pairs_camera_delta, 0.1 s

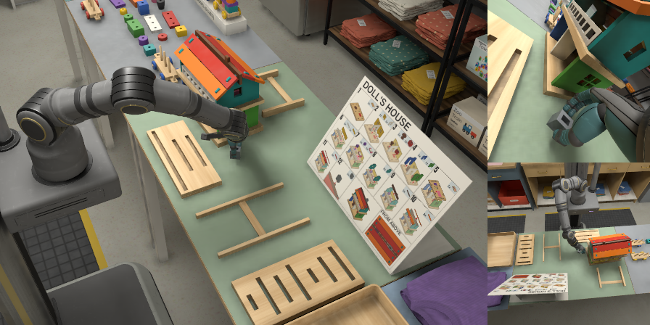R -23 -39 1574, 0 71 70, 15 -69 71, 35, tips 13 16 104, 20 64 105, 5 63 105. Base. Camera 1103, 0 -71 -70

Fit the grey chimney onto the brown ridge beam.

position x=+0 y=+2 z=+2 rotation rx=+0.0 ry=+0.3 rz=+0.2 grip=-1 thumb thumb_x=+0 thumb_y=+1 thumb_z=+0 index index_x=+0 index_y=-2 index_z=+0 middle middle_x=+0 middle_y=+0 middle_z=+0 | base forward=+0 left=+0 turn_left=+0.0
